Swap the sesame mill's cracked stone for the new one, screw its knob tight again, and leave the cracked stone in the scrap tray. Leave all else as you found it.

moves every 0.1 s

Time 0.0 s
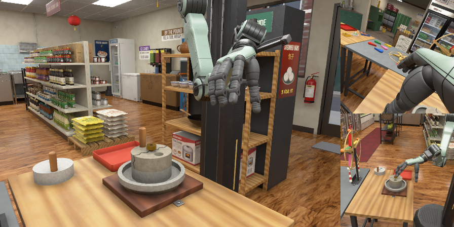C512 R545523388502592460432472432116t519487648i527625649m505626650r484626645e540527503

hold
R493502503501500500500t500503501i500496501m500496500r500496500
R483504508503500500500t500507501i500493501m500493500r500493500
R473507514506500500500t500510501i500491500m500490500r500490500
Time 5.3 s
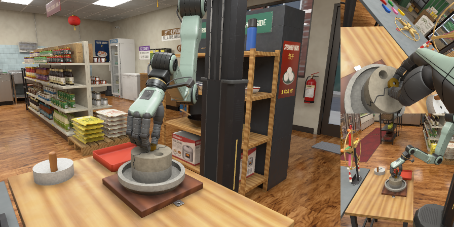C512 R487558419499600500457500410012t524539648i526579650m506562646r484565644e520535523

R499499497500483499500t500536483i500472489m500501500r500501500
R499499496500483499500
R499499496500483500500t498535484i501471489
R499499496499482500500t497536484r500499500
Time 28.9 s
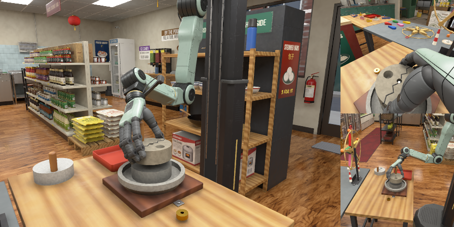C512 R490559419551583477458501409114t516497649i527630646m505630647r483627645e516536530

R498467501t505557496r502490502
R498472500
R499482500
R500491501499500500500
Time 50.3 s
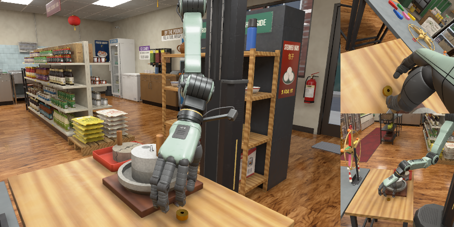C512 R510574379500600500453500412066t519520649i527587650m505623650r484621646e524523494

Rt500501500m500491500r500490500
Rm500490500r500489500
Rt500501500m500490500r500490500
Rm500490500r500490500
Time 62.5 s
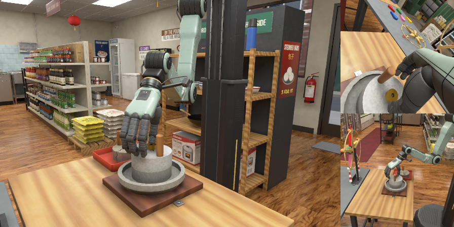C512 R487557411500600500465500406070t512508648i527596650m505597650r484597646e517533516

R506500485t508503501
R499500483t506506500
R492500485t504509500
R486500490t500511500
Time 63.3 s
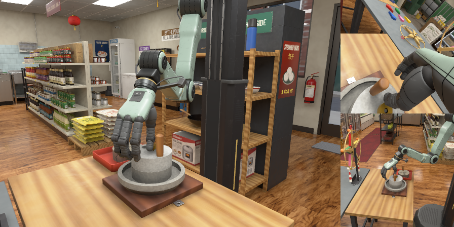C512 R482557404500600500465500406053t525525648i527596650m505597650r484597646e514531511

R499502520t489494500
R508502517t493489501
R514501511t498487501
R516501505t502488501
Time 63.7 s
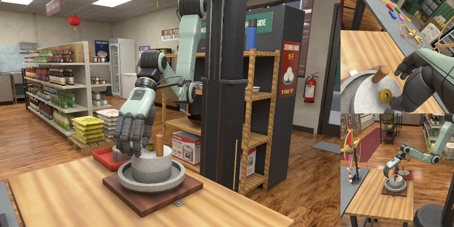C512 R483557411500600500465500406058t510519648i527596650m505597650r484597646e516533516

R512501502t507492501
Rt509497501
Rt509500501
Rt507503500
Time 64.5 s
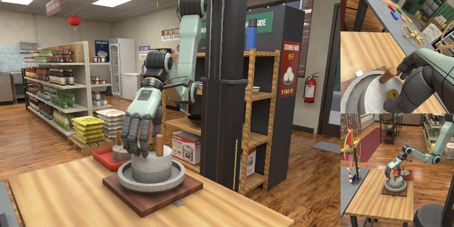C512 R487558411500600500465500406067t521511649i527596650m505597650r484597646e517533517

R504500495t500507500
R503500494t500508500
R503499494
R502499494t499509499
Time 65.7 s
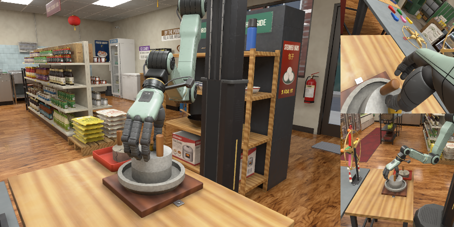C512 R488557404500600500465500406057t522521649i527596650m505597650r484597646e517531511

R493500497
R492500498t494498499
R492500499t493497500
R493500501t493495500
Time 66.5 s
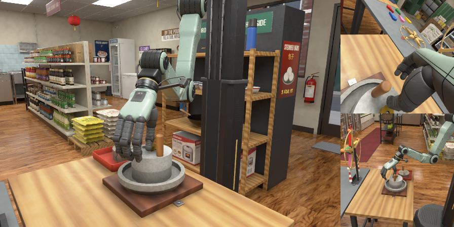C512 R483557403500600500465500406057t518521648i527596650m505597650r484597646e515530509

R494501506t496490500
R495501506t497489500
R496501507t498488501
R497501508t499488501
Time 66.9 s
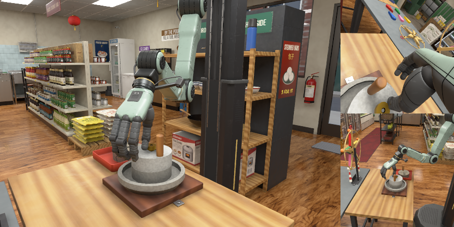C512 R481557404500600500465500406058t516519648i527596650m505597650r484597646e514531510

R499501509t500487500
R500501509t501487500
R501502509t502486500
R502502509t503486500
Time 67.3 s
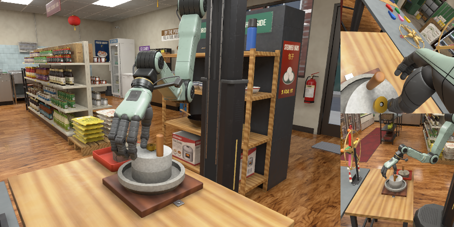C512 R480557407500600500465500406064t514513649i527596650m505597650r484597646e514531512

R502500507t505491500
R503501508t506491500
R504501507t507494500
R505500505t506500500
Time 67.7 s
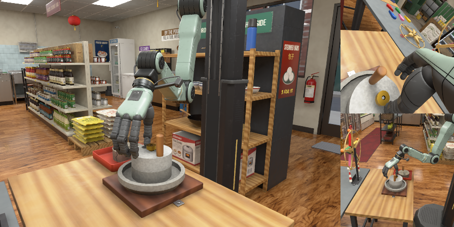C512 R481558410500600500466500406072t518505649i527596650m505597650r484597646e515532514

R505500504t505504500
R505500503t504506500
R505500502t504507500
R506500502t503508501
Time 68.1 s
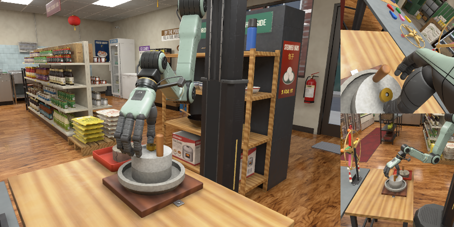C512 R483558411500600500466500406070t520508648i527596650m505597650r484597646e516533516

R506500501t503509501
R506500500t502509500
R506500498t502509500
R506500497t502509500
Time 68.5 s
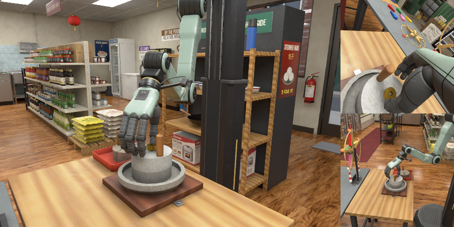C512 R485558412500600500466500406066t519512649i527596650m505597650r484597646e517533517

R506500496
R506500496t503509500
R505499495t504510500
R505499493t505511499
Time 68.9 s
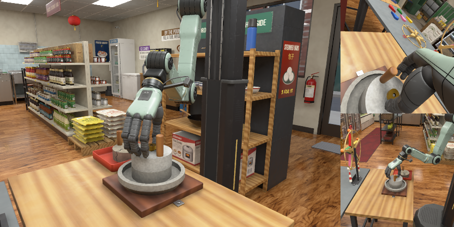C512 R487558411500600500466500406066t520512649i527596650m505597650r484597646e517533517

R503500492t503511499
R502500493t500510499
R500499493
R499500494t497508499
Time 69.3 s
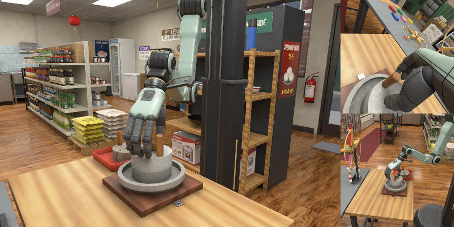C512 R489557408500600500465500406058t524520648i527596650m505597650r484597646e518532515

R499500494t496504500
R498500494t495502500
R497499494t495501500
R496500495t494501500
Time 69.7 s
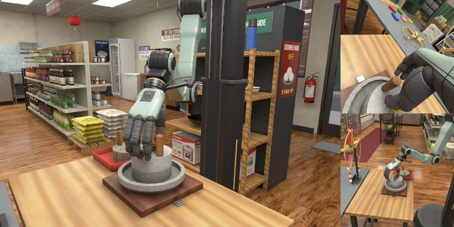C512 R489557406500600500465500406058t523520649i527596650m505597650r484597646e517532513

R495500495t494500500
R494500496t493499499
R494500497t493497499
R493500497t492498499
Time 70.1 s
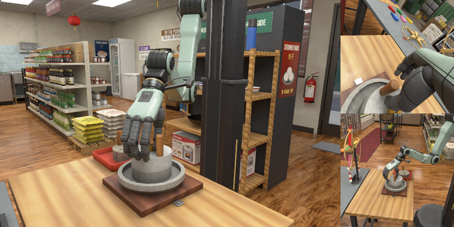C512 R488558404500600500465500406060t523518649i527596650m505597650r484597646e517531511

R491500498t491499500
R500500502
Rt489502499
Rt490501499
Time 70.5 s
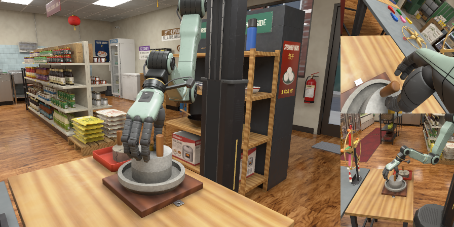C512 R488557404500600500465500406061t521517649i527596650m505597650r484597646e517531511

hold
Rt491499499
hold
R497496503t497503500i500497500m500497500r500497500
R499490506t499505500i500495500m500493500r500495500
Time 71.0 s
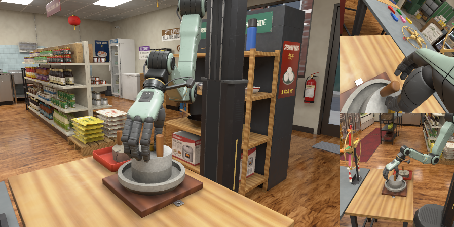C512 R489557404500600500465500406059t521518649i527596650m505596650r484596646e517531511

R499487512m500495500r500495500
R499491523t498504500i500495500m500495500r500494500
R499498528t498502500i500496500m500495500r500495500
R500503525t500498500i500499500m500499500
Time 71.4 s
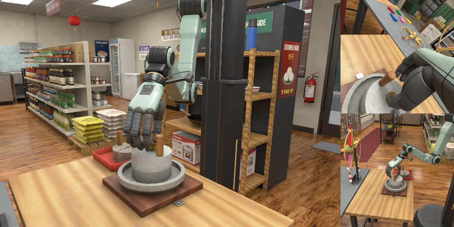C512 R488554412500600499465499406046t519524649i527589650m505589650r484589646e518533517

R500507517t500503500i500498500m500499500
R500512507t501500500i500500501m500499500
R500511501t500501500i500499500m500499500
R500506500t500507499i500496499m500497499
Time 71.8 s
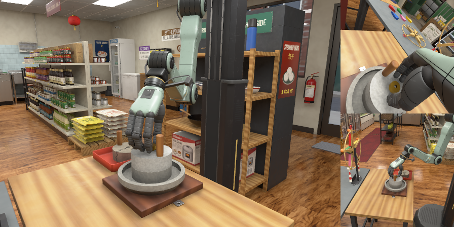C512 R488558417500600500465500406045t520524649i527588650m505587650r484587646e519535522

Rt500501500i500498500m499500500
R500500501t500505499i500496500m500498500
Rt500498501i500501501m500501501
Rt500501500i500498500m500498500r500496500
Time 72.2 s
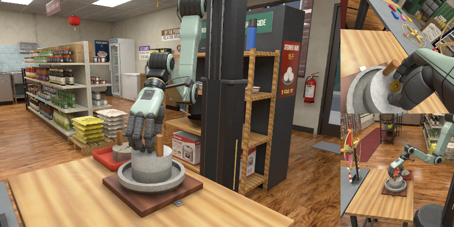C512 R488558417500600500465500406038t520528648i527585650m505586650r484587646e519535522

Rt500503501i500496500m500495500r500494500
Ri500494500r500494500
Rt500504500i500495500m500495500r500494500
Rt500505500i500495500m500495500r500494500
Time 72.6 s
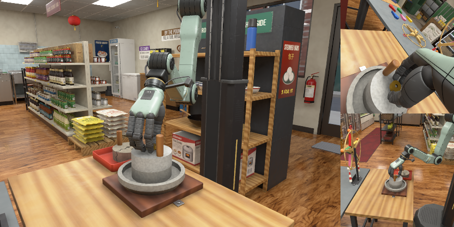C512 R488558417500600500465500406030t520531649i527580650m505581650r484580646e519535522

Rt500505500i500494500m500495500r500494500
Rt499500500i500495500m500495500r500494500
Ri500499500m500495500r500494500
Rt500499499m500495500r500494500
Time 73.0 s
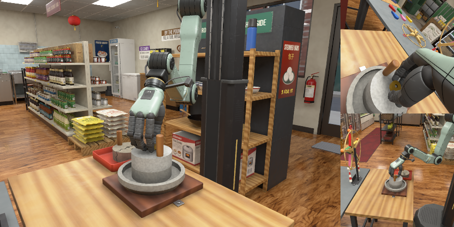C512 R488558417500600500465500406025t519532649i527576651m505575650r484572646e519535522

Rm500495500r500494499
Rt501514497i500491498m500498499r500498499
Rt502525493i499485495m500496497
R500500501500503500500t503528491i499483494m501494496
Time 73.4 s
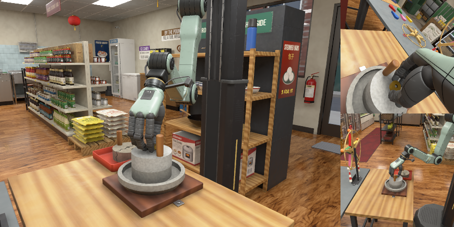C512 R488558417500600500465500406021t519534648i527575650m505573650r484568645e519535522

R501500500500509500500t503528491i499482494m501492497
R501500500500514500500m501492497
R501500500500516500500t505529490m500491496
R501500500500516500500t506531489i499481493m500490495
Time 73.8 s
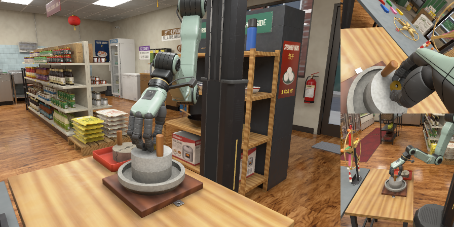C512 R488558417500600500449500414020t516535648i528574650m505574650r484568645e520535522

R500500500500516500500t508535487i499479492m501488495
R500500500501516500500t509538485i499477491m501486494
R500500500501516500500t510538485
R500500500500514500500
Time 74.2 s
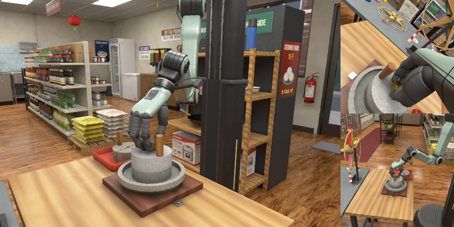C512 R489558417500600500430500429018t519537648i528572650m505576650r484568645e522534519

R499500501500510500500t507536485m501484493
R499500501500506500500
R499500501500505500500
R499500501501506500500
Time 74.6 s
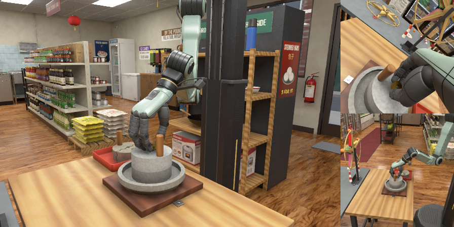C512 R489558416500600499422499437018t518537648i528572650m505576650r484568645e522534518

R499500501501506500500
R499500501500505500500
R499500501500505500500
R499500501500506500500
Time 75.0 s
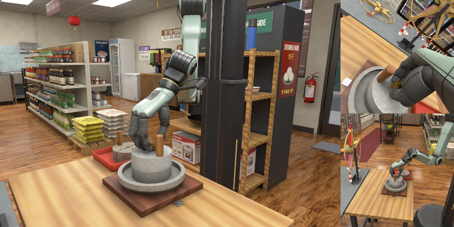C512 R489558416500600500418500443018t518537648i529571650m505576650r484568645e523533516

R499500501500506500500
R499500501500506499500
R499500501501506499500t510536485i498481492m501482492
R499500501501507500500
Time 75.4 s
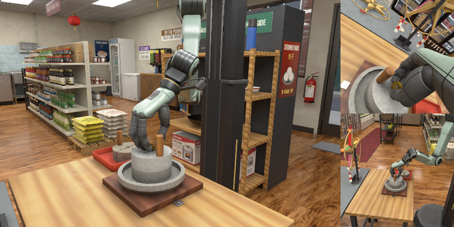C512 R489558416500600500413500451018t517537648i529571650m505577650r484568645e523533514

R499500501500512500500
R499500501500513500500
R499500501500510500500
R499500501500507500500
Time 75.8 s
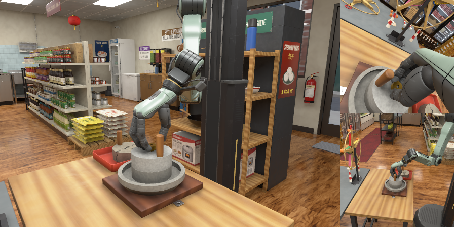C512 R489558416500600500407500464018t518537648i529571649m506577650r484568645e523532511

R499500501500506500500
R499500501501506500500
R499500501501506499500
R499500501500505499500t511536485
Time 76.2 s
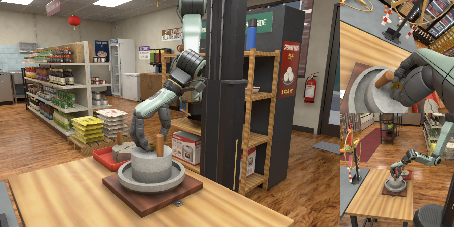C512 R489558416500600500404500472018t517537648i529571649m506577650r484568645e524531509

hold
hold
R499500501500504500500
R499500501500508500500
